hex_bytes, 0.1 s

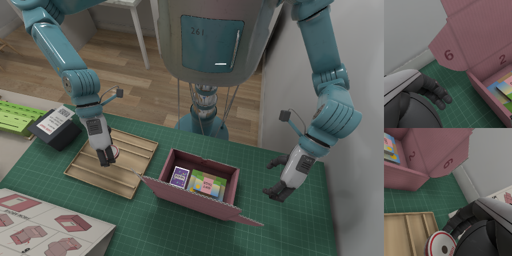R -255 520 222, -9 99 -9, 30 -6 -95, 50, tips 15 13 124, 21 77 125, 4 78 125. L 228 501 134, -23 97 7, 30 0 95, 59, tips 15 -9 124, 21 -84 125, 4 -84 125. Base. Camera 630, 1 86 52, 100 -1 0

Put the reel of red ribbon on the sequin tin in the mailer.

8D38187DE84082E95BA3180080080080080080080080080080080080080080080060A800800800800800800800800800800800800
